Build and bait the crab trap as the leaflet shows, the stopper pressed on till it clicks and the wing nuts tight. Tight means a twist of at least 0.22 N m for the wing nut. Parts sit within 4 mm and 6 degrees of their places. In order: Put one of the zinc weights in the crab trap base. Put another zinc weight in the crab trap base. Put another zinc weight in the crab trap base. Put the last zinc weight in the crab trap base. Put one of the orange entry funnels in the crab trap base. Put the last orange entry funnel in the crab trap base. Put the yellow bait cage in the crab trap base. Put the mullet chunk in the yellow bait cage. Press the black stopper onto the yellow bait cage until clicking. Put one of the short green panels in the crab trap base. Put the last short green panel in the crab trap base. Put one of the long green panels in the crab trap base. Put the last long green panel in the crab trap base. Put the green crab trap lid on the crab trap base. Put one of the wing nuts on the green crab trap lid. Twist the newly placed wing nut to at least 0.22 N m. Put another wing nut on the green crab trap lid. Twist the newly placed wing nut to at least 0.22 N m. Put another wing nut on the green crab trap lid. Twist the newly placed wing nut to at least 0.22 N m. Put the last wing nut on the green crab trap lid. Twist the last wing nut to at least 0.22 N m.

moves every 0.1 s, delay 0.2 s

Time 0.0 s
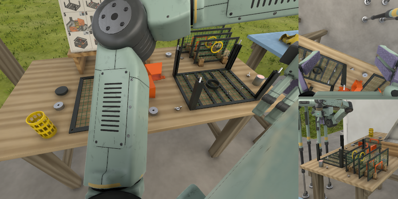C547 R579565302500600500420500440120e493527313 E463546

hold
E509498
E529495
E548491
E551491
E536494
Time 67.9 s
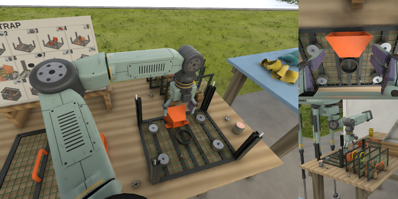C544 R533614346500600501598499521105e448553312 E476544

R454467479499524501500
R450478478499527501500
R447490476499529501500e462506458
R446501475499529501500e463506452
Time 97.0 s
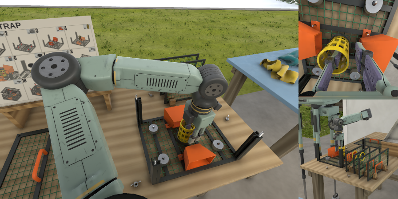C544 R542618320500600500539500408033e453551313 E476544

R499464499e500496498
R499478499e500503502
R500493500e501503502
Re501501501
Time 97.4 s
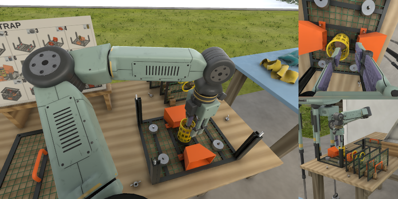C544 R542605320500600500539500408033e452547312 E476544

hold
R498499500500500500540
R485496499500500500540
R470494497500500500540
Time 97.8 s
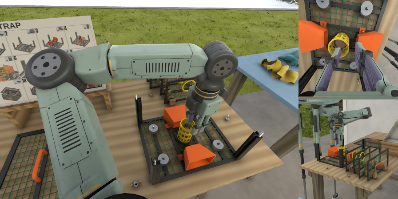C544 R542603320500600500539500408033e452548312 E476544

R453497496500500500540
R440502494500500500537
R434505494
R435505494499501501500
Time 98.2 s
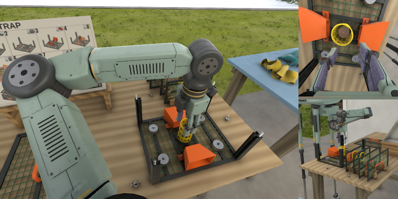C544 R530602319500600500539500408055e441550305 E476544

R435505494e457512441
R434505494e461509434
R433504493500501501500e469502428
R434504494e477504430
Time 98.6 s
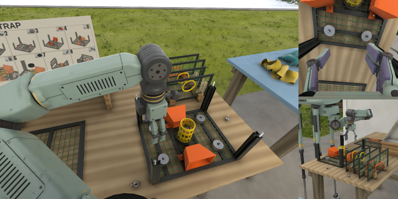C544 R502604316501600500538500408084e419558282 E476544

R433505494e486498430
R433505494e491502436
R435504494e497503446
R435505495500501501500e501499449
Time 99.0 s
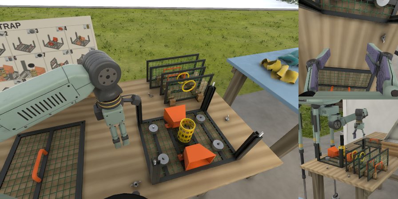C544 R473606313501600500537500407084e409560251 E476544

R434505494e503502457
R433504494e502510466
R433505494e505500470
R434506495e507491476
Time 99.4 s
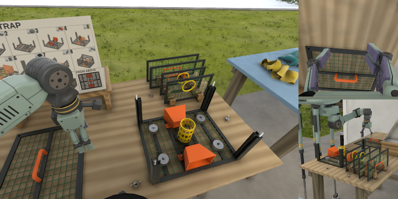C544 R445608310501600500536500407084e408561229 E476544

R434505495500501501500
R434504495
R432505494
R434505494
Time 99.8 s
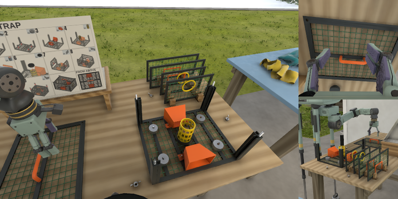C544 R417610307501600500536500407084e410562218 E476544

R434505495
R433505495500501502500
R432506495
R433506495
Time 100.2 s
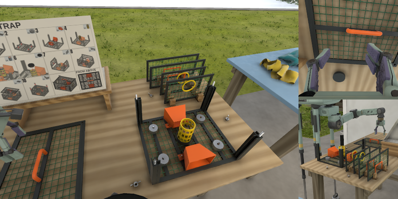C544 R388612304501600500535500406084e410565218 E476544

R437506495
R444506496
R457509497
R474511499
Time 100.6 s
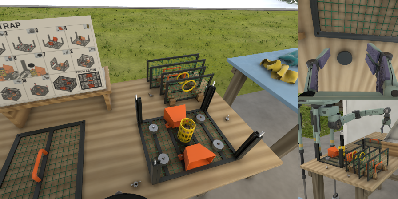C544 R360614301501600500534500406084e408567226 E476544

R488508501
R496503502500501501500
hold
hold
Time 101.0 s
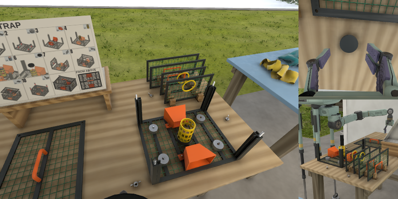C544 R348618300500600500534500406084e407568233 E476544

hold
hold
R502517499
R503533498500499500500
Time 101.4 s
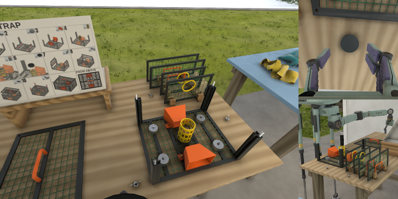C544 R347618300500600500534500406084e407568233 E476544

R501537498
R500530499
R500517500
hold
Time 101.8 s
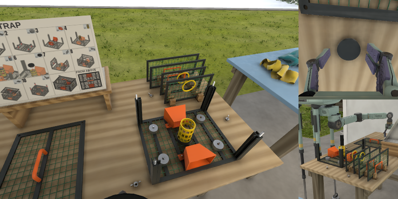C544 R348630300500600500534500406084e407574231 E476544

R500500500
hold
R500500500500500500460
hold
hold
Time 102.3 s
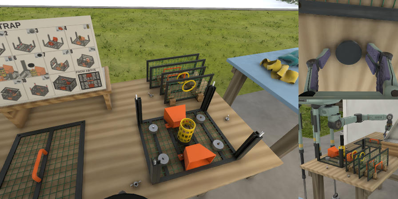C544 R348633300500600500534500406084e406576231 E476544

hold
hold
hold
hold
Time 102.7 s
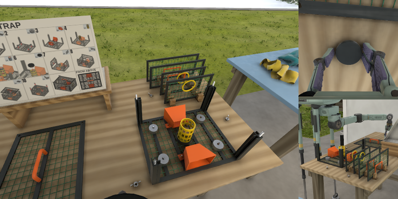C544 R348633300500600500534500406062e406576231 E476544

hold
hold
hold
R506486501
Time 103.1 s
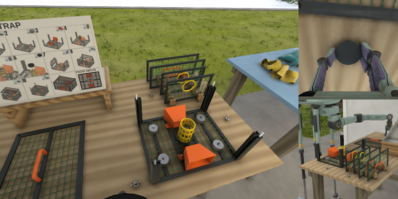C544 R348633300500600500534500406056e406576231 E476544

R516473502
R533469504
R549473506
R558479507
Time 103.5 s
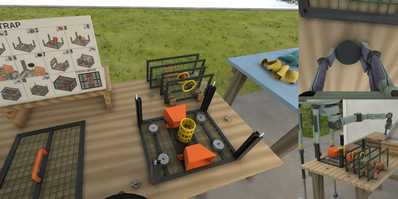C544 R351627300499600500534500406056e407573229 E476544

R562483508
R562487508
R562490508
R564491509
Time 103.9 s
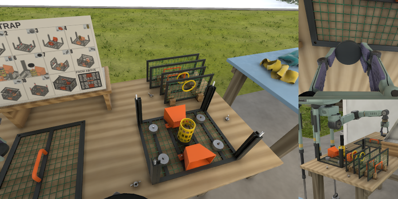C544 R374618303498600500534501406056e409567220 E476544

R563492509e500498500
R564493509e499498504
R564493509e499494508
R563493509e499490512
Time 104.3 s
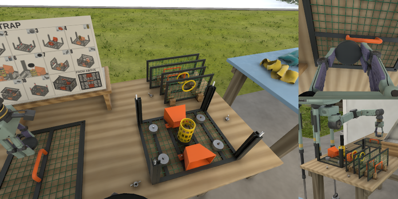C544 R401614307499600500534500406056e410565218 E476544

R563493508500501499500
R562493509
R562493509
R564492509
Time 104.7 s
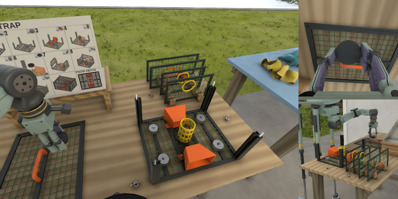C544 R428611310499600500534501406056e410561222 E476544

R563493509
R563493509
R563493509
R564492509e509486551
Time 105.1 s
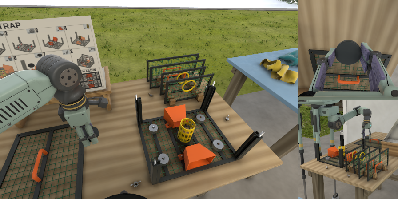C544 R455607314499600500534501406056e410554236 E476544

R563492509e510496557
R563493509e515495559
R563493509e521500564
R564492509e527498563
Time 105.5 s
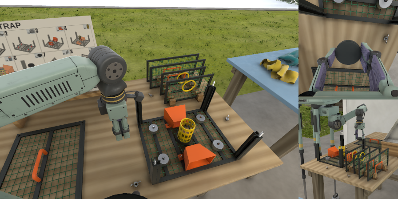C544 R482604317499600500534500406056e414547258 E476544

R563492509e533503563
R563492508e540498558
R564493508e545501556
R560494508501500499500e546504549
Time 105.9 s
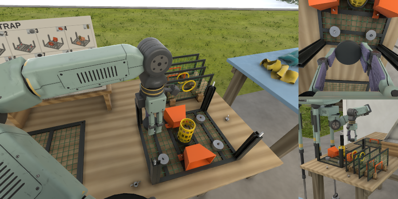C544 R508601321499600500534500406056e426546286 E476544

R554496507e543500538
R537501505
R523506503
R510506502
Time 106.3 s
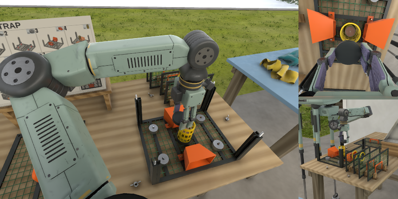C544 R534599324499600500534500406056e446546307 E476544

hold
R500500501
hold
hold
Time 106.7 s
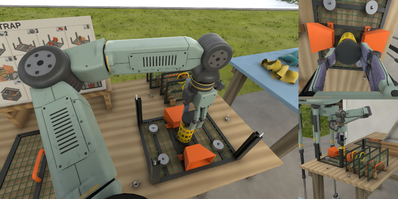C544 R540601325500600501534501406056e451546310 E476544

hold
R500510501
R500519501499500500500
R500517501
R500510501
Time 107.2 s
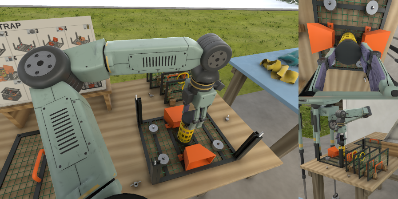C544 R540602326500600501534501406056e451547311 E476544

R500507500
R500507499
hold
R500503500
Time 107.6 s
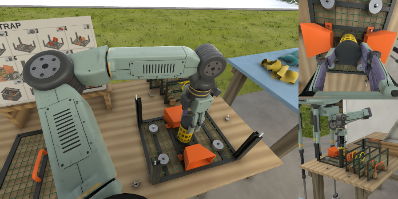C544 R540608326500600500534500406056e451549312 E476544

hold
hold
R500500500
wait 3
R500500500500500500519
hold
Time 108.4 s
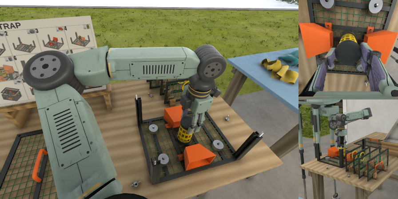C544 R540608326500600500534500406056e451549312 E476544

hold
hold
hold
hold
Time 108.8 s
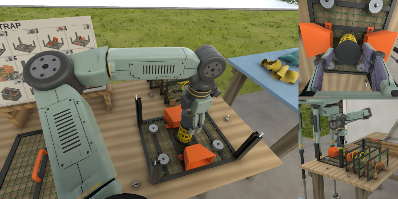C544 R540608326500600500534500406070e451549312 E476544

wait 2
R500490500
R500479500
R500476500
R500480500
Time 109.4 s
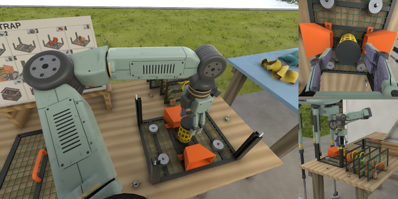C544 R540607326500600500534500406075e451549311 E476544

R500489500
hold
R500500500
hold
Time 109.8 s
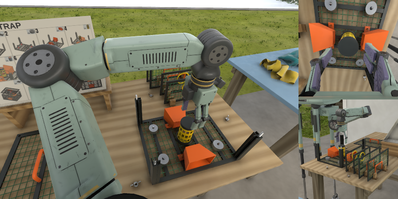C544 R540599326500600500534500406075e451545310 E476544

hold
B499497500
B499491500
B498485500
B497478500
B495473500
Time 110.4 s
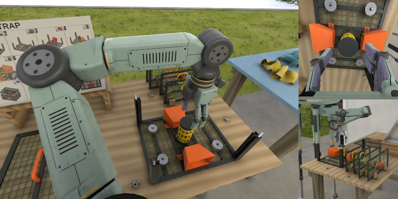C544 R540598326500600500534500406075e451545310 E476544

B495469499
B494465499
B494462500
B494459500
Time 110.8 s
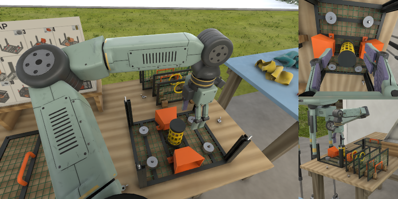C544 R540598326500600500534500406075e451545310 E476544

B494458500
B493459499
B493459499
B494461500
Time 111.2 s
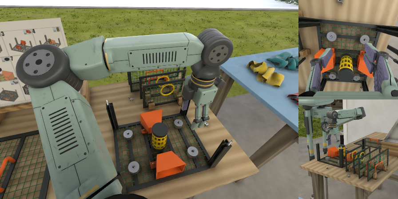C544 R540599326500600500534500406075e451545310 E476544

B495464500
B495468500
B496474499
B496478500
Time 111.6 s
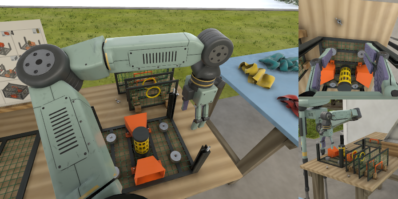C544 R540599326500600500534500406075e451545310 E476544

B497484500
B499490500
hold
hold
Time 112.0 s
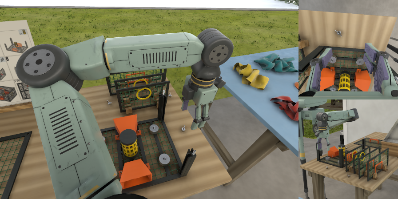C544 R540599326500600500534500406075e451545310 E476544

hold
hold
hold
hold
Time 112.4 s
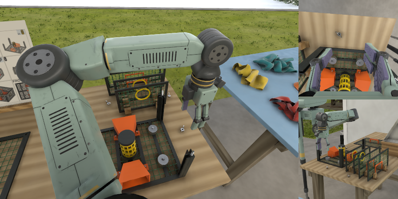C544 R540599326500600500534500406075e451545310 E476544

R498498502500500500460
R490490510
R479480520500501500500
R469474529501502500500
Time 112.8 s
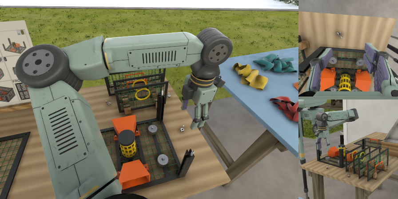C544 R539598326500600500534500406073e451545310 E476544

R463474536
R458478541501502501500
R456484542502502501500
R455490542502502501500
